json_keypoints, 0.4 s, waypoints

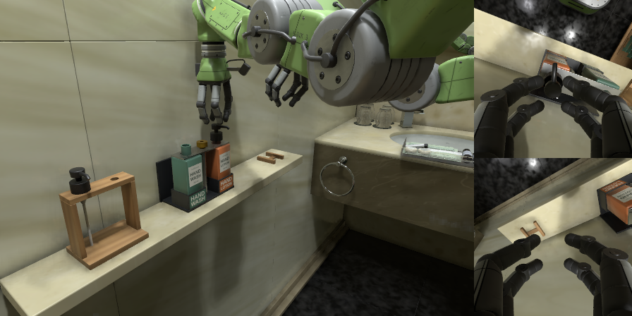R 513 -248 234, 32 -4 -95, 40 91 10, 29, tips 18 -23 147, 18 23 147, -18 22 147, -18 -22 146. L 600 -62 204, 0 0 -100, -32 95 0, 22, tips 19 19 146, 18 -19 146, -18 -19 146, -18 19 146. Base. Camera 67 532 386, 58 -74 -35, -79 -61 -1
{"right": {"points": [474.0, -243.8, 348.0, 502.7, -270.9, 232.0, 522.5, -225.9, 236.9], "thumb": [18.2, -22.7, 146.8], "index": [18.4, 22.7, 146.8], "middle": [-18.4, 22.3, 146.7], "ring": [-18.4, -22.2, 146.3]}, "left": {"points": [599.7, -61.9, 323.5, 592.9, -42.3, 203.4, 606.6, -82.6, 203.6], "thumb": [18.7, 19.3, 146.2], "index": [18.4, -19.2, 146.3], "middle": [-18.4, -19.1, 146.2], "ring": [-18.4, 19.1, 146.1]}, "base": [0.0, 0.0, 0.000]}

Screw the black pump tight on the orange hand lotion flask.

{"right": {"points": [474.3, -243.7, 347.9, 503.0, -270.9, 231.9, 522.8, -225.9, 236.8], "thumb": [18.0, -22.7, 146.6], "index": [18.4, 22.6, 146.8], "middle": [-18.4, 21.5, 146.0], "ring": [-18.4, -22.3, 146.2]}, "left": {"points": [600.6, -62.6, 323.6, 580.5, -54.4, 203.6, 620.3, -70.8, 203.6], "thumb": [18.7, 19.4, 146.1], "index": [18.4, -19.1, 146.6], "middle": [-18.4, -18.4, 146.3], "ring": [-18.4, 19.6, 146.3]}, "base": [0.1, 0.0, 0.000]}
